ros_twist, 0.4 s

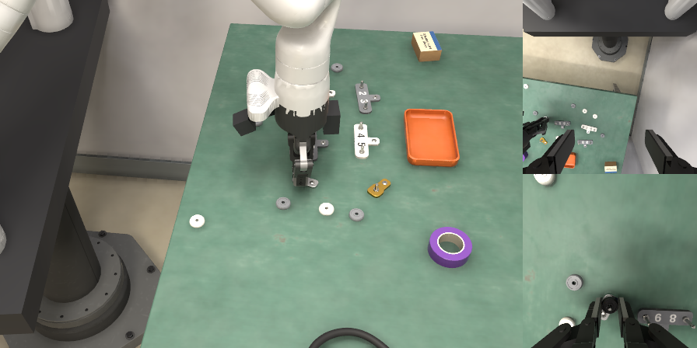R 602 -310 32, 0 0 -100, 0 100 0, 21. L 460 1 323, 0 0 -100, 0 100 0, 85. Camera 543 -953 730, 0 67 -74, 100 -3 -3

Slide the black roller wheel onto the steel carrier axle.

right_twist: {linear: {x: 0.000, y: 0.000, z: -0.002}, angular: {x: 0.00, y: 0.00, z: 0.00}}
right_gripper: {position: 0.035}
left_twist: {linear: {x: 0.000, y: 0.000, z: 0.000}, angular: {x: 0.00, y: 0.00, z: 0.00}}
left_gripper: {position: 0.085}
